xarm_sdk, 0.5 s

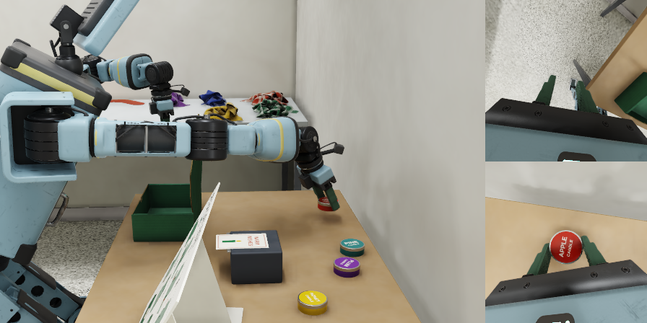R 777 -184 51, 43 3 -90, 8 -100 1, 57. L 430 320 162, 7 0 -100, -1 -100 0, 40. Base. Camera 95 -1448 582, 31 91 -28, 95 -33 -1
right.set_servo_cartesian([776.8, -184.1, 51.1, 179.5, -25.8, 5.0])
right.set_gripper_position(444)
left.set_servo_cartesian([429.7, 320.3, 161.8, 179.8, -4.0, -0.6])
left.set_gripper_position(311)
base.move(0.0, 0.0, 0.0)

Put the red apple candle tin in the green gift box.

right.set_servo_cartesian([686.4, -258.9, 81.0, 180.6, -17.3, -6.2])
right.set_gripper_position(368)
left.set_servo_cartesian([429.8, 320.4, 161.8, 179.8, -4.0, -0.6])
